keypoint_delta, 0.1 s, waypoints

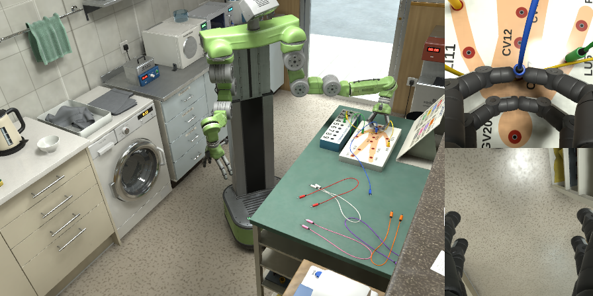R -134 1199 1530, 3 100 3, 71 0 -71, 126, tips 18 -74 147, 18 74 147, -18 74 147, -18 -74 147. L 740 1256 1848, -27 85 -45, -85 0 52, 6, tips 18 11 131, 18 -12 131, -18 -6 131, -18 6 131. Base. Camera 2111, -5 57 82, 100 9 0

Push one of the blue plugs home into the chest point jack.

R500500500499500499502500502t500500500i500500500m500500500r500500500 L497504495512507509501508516t500488491i500519488m500519487r500481487 B500500500
